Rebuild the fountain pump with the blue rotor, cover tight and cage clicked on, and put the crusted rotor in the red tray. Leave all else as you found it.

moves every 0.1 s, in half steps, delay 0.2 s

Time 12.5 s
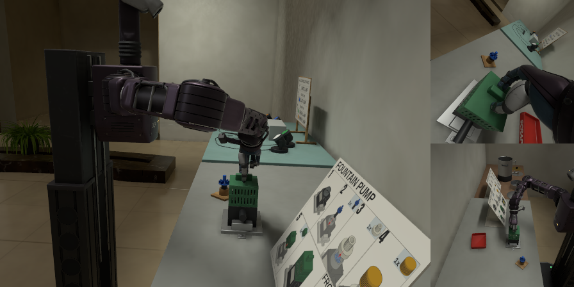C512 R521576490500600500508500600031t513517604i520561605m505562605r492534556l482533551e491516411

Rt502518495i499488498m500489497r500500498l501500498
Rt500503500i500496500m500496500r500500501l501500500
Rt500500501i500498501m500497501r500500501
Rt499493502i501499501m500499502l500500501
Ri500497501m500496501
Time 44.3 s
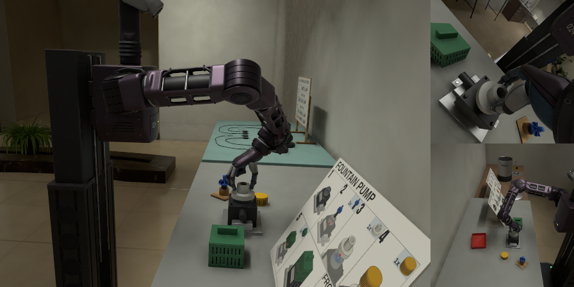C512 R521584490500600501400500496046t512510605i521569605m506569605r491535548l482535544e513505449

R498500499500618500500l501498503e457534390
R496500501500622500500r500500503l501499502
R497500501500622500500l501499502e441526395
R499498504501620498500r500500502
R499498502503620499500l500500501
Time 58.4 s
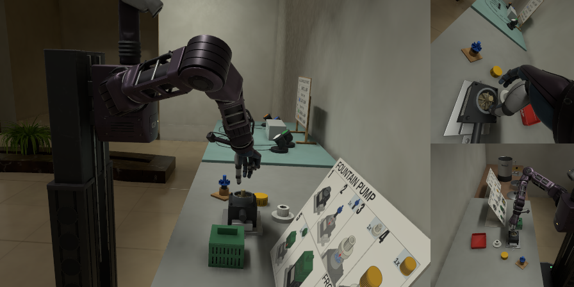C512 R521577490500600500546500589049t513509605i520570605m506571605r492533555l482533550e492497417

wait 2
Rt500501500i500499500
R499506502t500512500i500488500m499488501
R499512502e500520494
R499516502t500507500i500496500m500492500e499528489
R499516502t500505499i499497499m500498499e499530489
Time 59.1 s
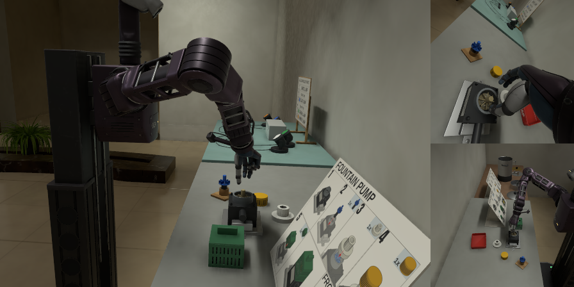C512 R521578490500600500546500589037t513514605i520564606m505565605r492533555l482533550e493498416

R499516502t500502500i500498500m500498500e501524492
R499516502t500504499i499496499m500497499e500524494
R499516502t501509498i499494499m500494499r500500498l501500498e498526493
R500516500t500502500i500499500m500499500r500501500l501500500e496530492
R500518500t500506499i500497500m500497500r500501499l500500499e498526493
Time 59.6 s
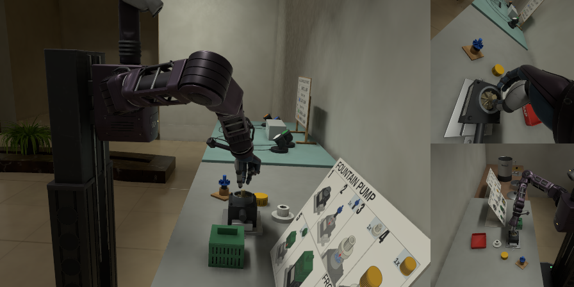C512 R521582490500600500546500589023t513522604i520557605m505558605r492533555l482533550e493505415

R499518502t499495501i501502501m500502501r500500501l500500501e499526496
R499520504l500500501e499528496
R499520502e499530497
R499514502i500501500
hold
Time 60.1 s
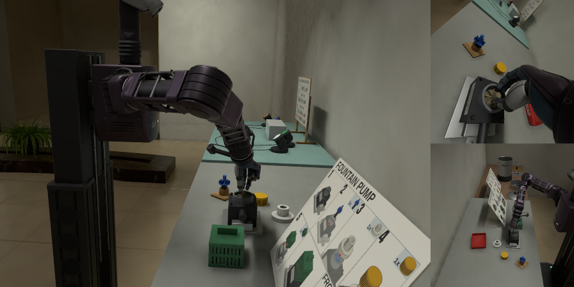C512 R521587490500600500546500589022t513522604i520557605m505557605r492534555l482533550e493511413

hold
hold
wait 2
R500498500
hold
hold
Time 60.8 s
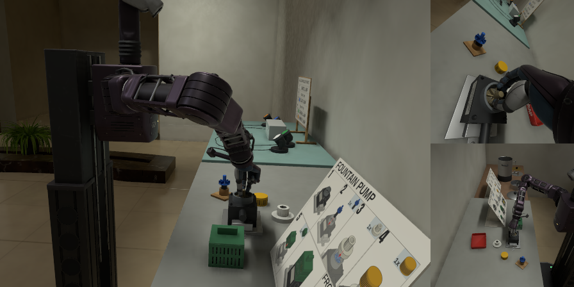C512 R521588490500600500546500589023t512521604i520557605m505557605r492534555l482533550e493512413

hold
Rt500505500i500495500m500495500
hold
Ri500495500m500495500
Rt500504500i500495500m500495500
Rt500503500i500495500m500495500
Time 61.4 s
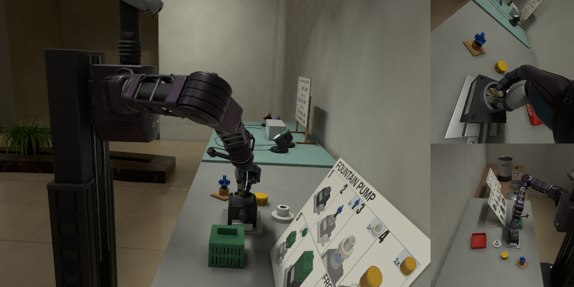C512 R521588490500600500546500589014t512525604i520553605m505553605r492534555l482533550e493512413

Rt500503500i500495500m500495500
Rt500504500i500494500m500494500
Rt500499500i500494500m500498500
Rt500504499i499498499m500498499
Rt501509497i499498498m500497497r500500498l500500498
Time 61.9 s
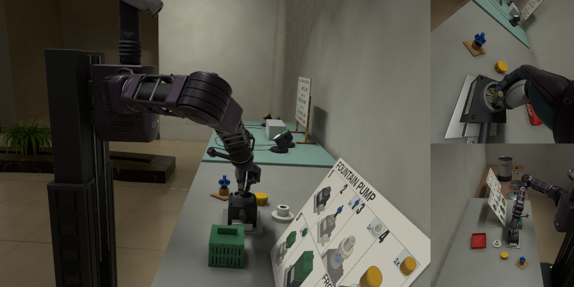C512 R521588490500600500546500589007t512527605i521546606m505547606r492534555l482533550e493512413

R499490502t501512497
R499472502t501510497i499497498m500496498r500500497l501500498
R499452504t501508498i499495499l501500498
R499442504m499494498r500500498e486470491
R509434503500502500500r500500498l500500498e484472490
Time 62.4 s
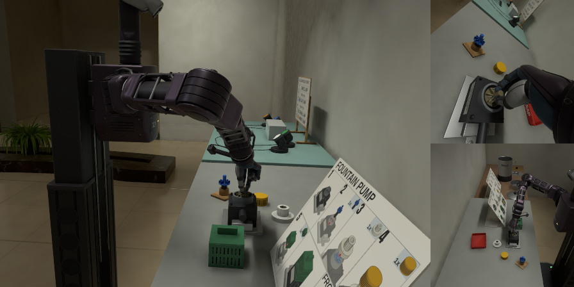C512 R521583490500600500546500589006t513529604i520547605m506548605r492534553l483533547e492509413

R529426502500504500500
R556436502500508500500t501509497r500500498l500500498
R585462504500514500500r500500498l500501498
R604490506500516500500
R613502505500518500500i498495498r500501498
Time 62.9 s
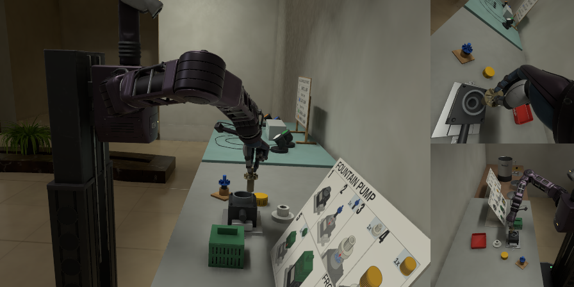C512 R531569490500600501550499586005t513529604i520546606m505547605r492533550l482533545e492502414

R614506506498518499500e546510550
R613506503498518499500e546516552
R613508505499518497500e543522553
R613508505501518498500m500496498r499501499l500501499e542528557
R611510502501518498500
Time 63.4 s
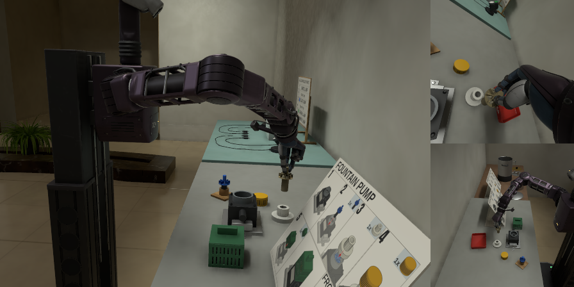C512 R558570491499600500562500578005t513528604i520546606m505547605r492534548l482534544e502505426

R613510503501520498500
R602526504499520497500
R587550505499518497500
R560566504499516497500
R531564502499512497500
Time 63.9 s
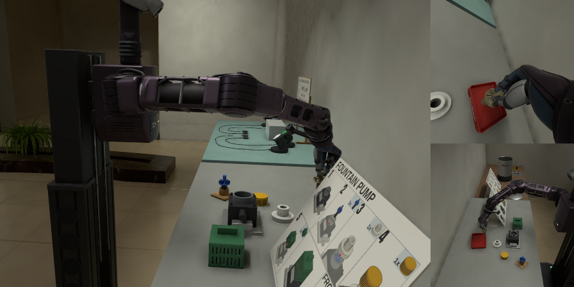C512 R584575492499600501573500568005t513528604i520547606m505547605r491535547l482535543e512516443

R510546501t500509497r500501500
R500526500
hold
hold
hold
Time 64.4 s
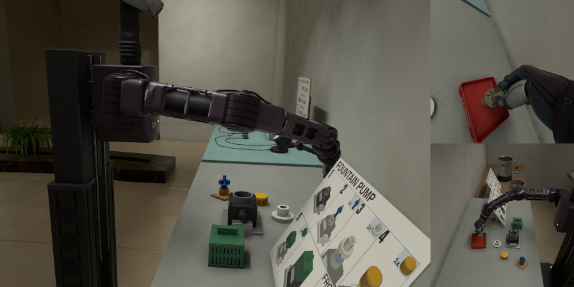C512 R588585492500600501577500564005t512528604i520546606m505547605r491536547l482535543e513523449

R499522502
R499542502
R497550503
R497540501
R497530501
R497520501e499510508
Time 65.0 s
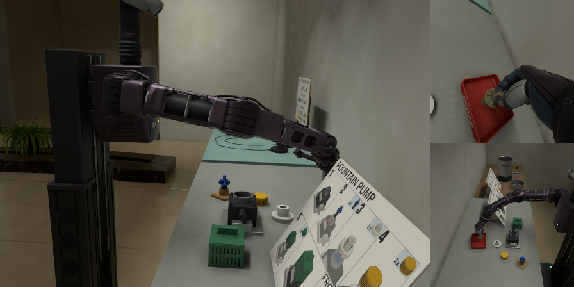C512 R588592492500600500577500564005t512528604i520546606m505547605r491536547l482535543e513529451

R497512503e502504507
Re502498505
hold
hold
hold
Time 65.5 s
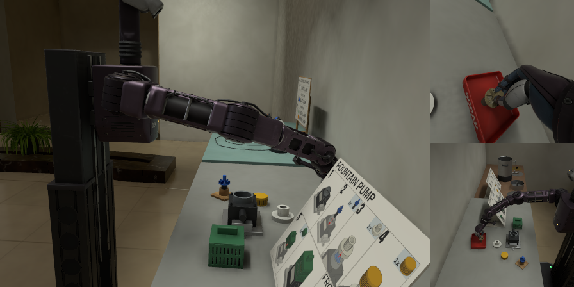C512 R588596492500600500577500564005t512528604i520546606m505547605r491536547l482535543e513530452

R499500502t500505499i500498499m500498499
R499498502t500501500i500501500m500500501
Rt500498500i500502500m500502500
R497494501t500496500i500504500m500504500
R497478501t500490500i501512500m500512499r500500501l500500501
R497454503i500511500r500499504l501498502
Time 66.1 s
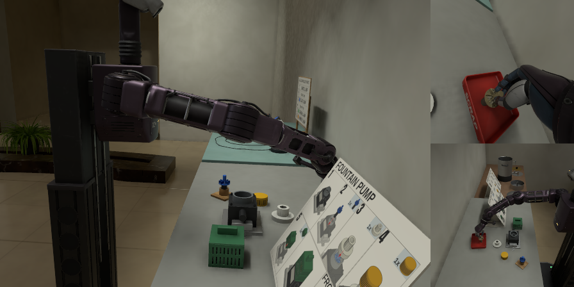C512 R588596492500600500577500564010t512526604i520549606m505549605r491536547l482535543e513530452

R491430508t500496500i500507500m500507500r500499503l500498504
R478418516r500499505l500499503
R450432534500496500500r500500503l500500502
R423458552500492500500r500500503l500501503
R406482563500490500500e491430482
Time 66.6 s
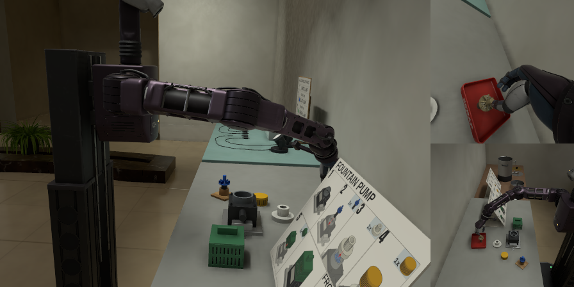C512 R584581495501600500576499565027t512519604i520559606m505559605r492535553l482533547e513518446

R401494567499490502500l500500501
R399502567499492502500r500500501l500500501e496456501
R400502569499492502500e497478501
R401502567502490501500r500499501
R400500569502490501500
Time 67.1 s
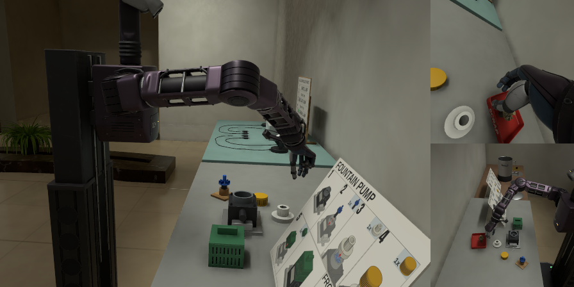C512 R561580509501600500572500570027t512520604i520559606m505559605r492535555l481534549e511506443

R401502567499490502500l501499500
R401502567499492502500
R403502568500490500500
R403502566500490500500l500500501e512516534
R401502567500490500500e513514547
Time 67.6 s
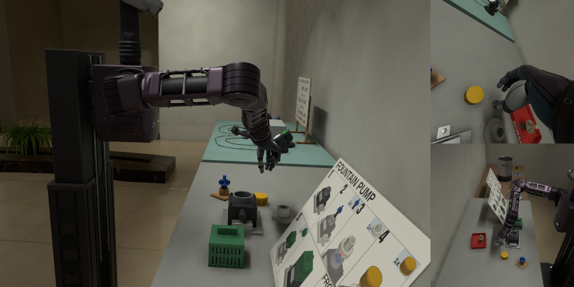C512 R538580525501600500566500575027t512520604i520559606m505559605r492534555l482533549e512508446

R403500566499492502500e513516553
R403502568500492500500e514522558
R408504564500492500500e512522563
R431516548500492500500e508526549
R459526528e506528532
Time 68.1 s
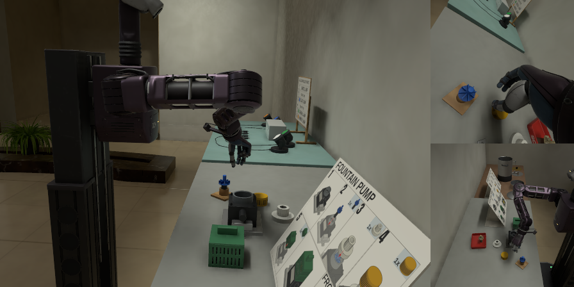C512 R515580540501600500560500580027t512520604i520559606m505559605r492534555l482533550e515512459

R482524511e504520512
R492512504502498501500
hold
hold
hold
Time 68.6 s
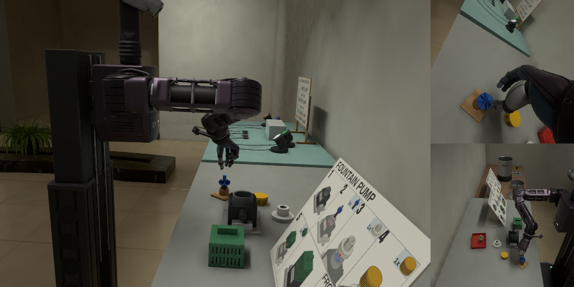C512 R510584544500600501558499582027t512520604i520559606m505559605r492534555l482533550e516517464

R497516501
R494530500
R494540500
R496538501
R497534501
R497528501
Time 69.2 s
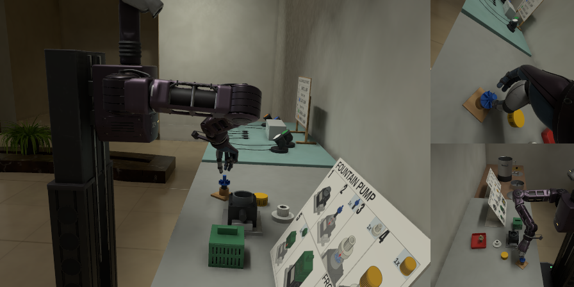C512 R509590544500600501558499582027t512520604i520559606m505559605r492534555l482533550e516522464

R499518502
hold
hold
hold
Rt501505500i500494500m501495500
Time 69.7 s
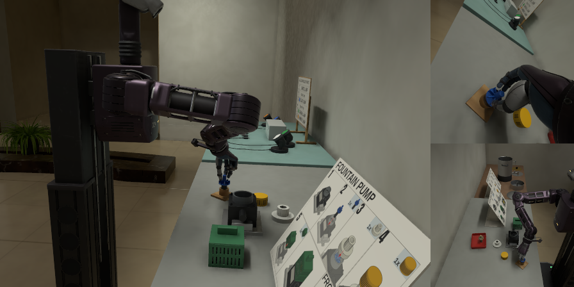C512 R509595544500600501558499582027t512520604i520559606m505559605r492534555l482533550e515526464

hold
Rt500505500i500494500m500495500
Rt500504500i500493500m500495500
Rt500504500i500494500m500495500
Rt500504500i500493500m500495500
Rt500504500i500493499m500494500
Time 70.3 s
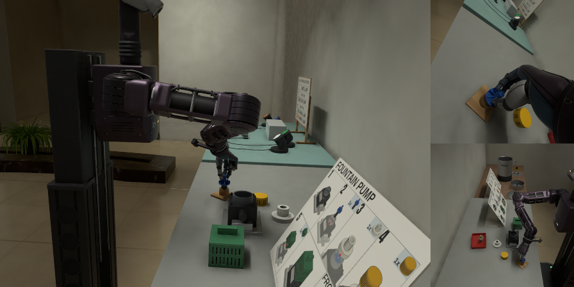C512 R509595544500600501558499582013t513526604i520550606m505552606r492534555l482533550e515526464

Rt500501499i500496499m500499499
Rt500505498i499498498m500497498l500500499
Rt500508498i499499499r500500497l501500498
R497496501t500505499i499500500
R497480501l501500498e503476503
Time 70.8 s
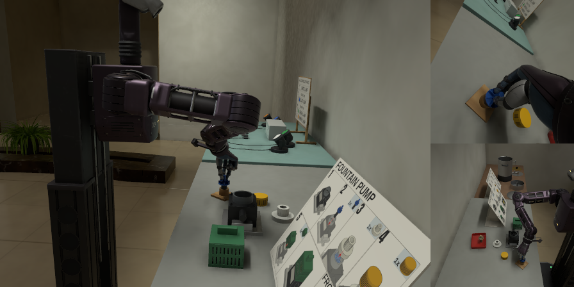C512 R509595544500600501558499582006t513528604i520544605m506549605r492534555l482533550e515526464

R497458501i500498500r500500498l500500498e504460501
R499442502i500498499l500500498
R497436501
R499434502
R499432497
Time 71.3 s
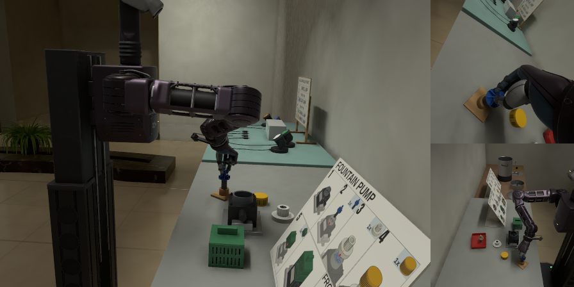C512 R509587544500600501558499582006t513528604i520544605m506549605r492533551l482533547e516518464

R503428478498498499500r500501499l500501499
R509426455498496499500e485426444
R516448423500494500500e476438409
R522474398499494502500t500506498m499496498r500501499
R525496384499492502500t500507498m499495498l500500499
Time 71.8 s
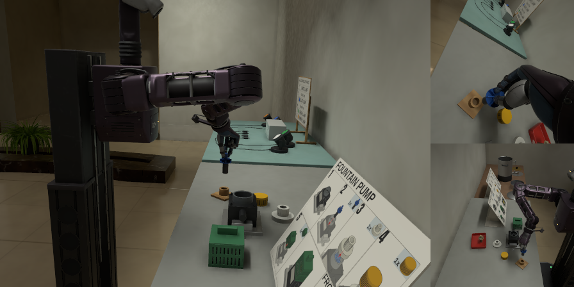C512 R510570538501600500557499582006t513528604i520544605m506549605r492534550l482534546e514503454

R525502384500492500500i499498499r500501499
R525502386500492500500t500504499i500499500m500496499
R525502386498492499500e431476400
R526502386498492499500i500499500e427472411
R524504392498492499500t500506499i499498500m500495498e427492418
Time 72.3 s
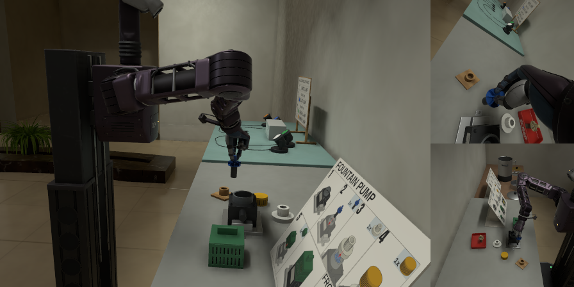C512 R516569510500600501551499586005t513529604i520544605m505549606r492535549l482534545e500499425

R517514419499494502500t500507498i499498499e446520437
R511524451497494501500i499497499m500494498e469536460
R505522479t499505499i500499500m500495498
Ri500499500
R500502500
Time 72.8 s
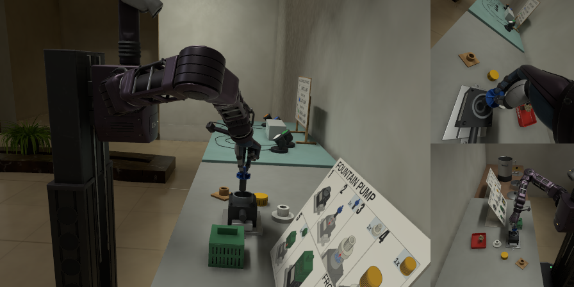C512 R521572490500600501546499589005t513529604i520544605m505549606r492535549l482534545e489503412

hold
hold
hold
R496514507
R492526510
R492532510
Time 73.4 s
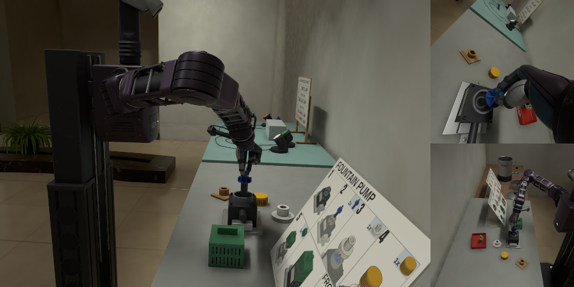C512 R521573490500600500546500589005t513528605i520544605m506549606r492535549l482534545e490503412

R498528506
R499526502
R499526502
R499530502
R500534500
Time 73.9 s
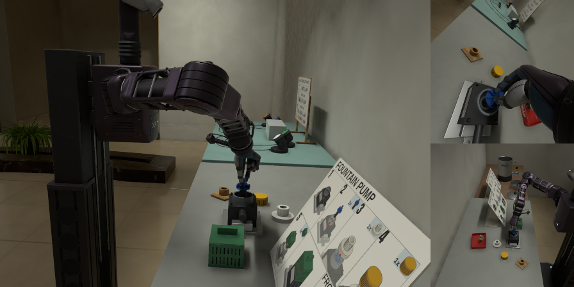C512 R521580491500600500546500589005t513528605i520544605m506549606r492535549l482534545e491509413

R500536500
R500532500
R499520502
hold
hold
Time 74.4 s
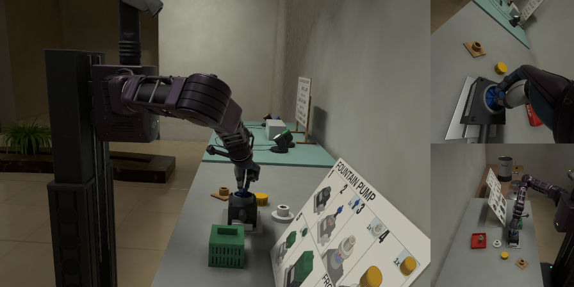C512 R521588491500600500546500589005t513528605i520544605m506549606r492535549l482534545e492514413

Rm500496498
R500500500t500502500m500499500
R500498500t500499500i500501500m500501500
R499494502t500497500i500504500m500503500
R501478503500498500500t500495500i500506500m500505500
R509462505500494500500t500484499i500516500m500516499r500500502l500499502
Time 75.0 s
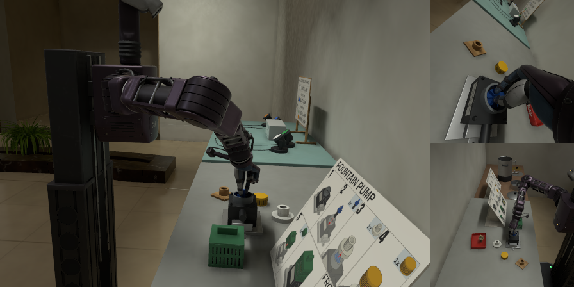C512 R521588490500600500546500589007t513527605i520544605m506550606r492535549l482534545e492514413

R533460509500480500500t500479499i501526500m500521499r500500503l501498502e514454520
R560468516498466499500t500484499i500522500l501498503e529470533
R586484521498454499500t500492500e538514538
R595498526500448500500r500500502
R595510526502444501500l500500501
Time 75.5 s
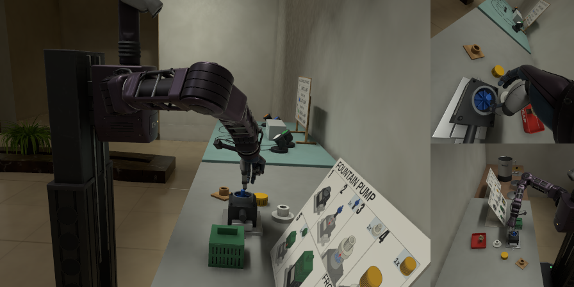C512 R529581492501600499532501595051t513507604i520570605m506571605r492535552l482532547e497508418

R593516526502444501500
R581536524500444500500r500499501
R566556518501448498500l500501501
R542562512501458498500
R521554505499472497500r500499501
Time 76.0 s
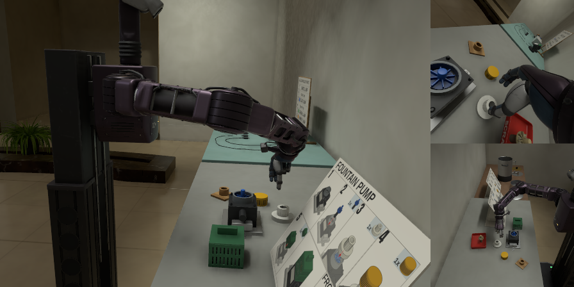C512 R550585498499600500487500599054t512506605i520572605m506573605r492535554l482532549e509526437

R506534502499486497500l500500501
R500518500l500500501
R497506501499498497500
hold
hold
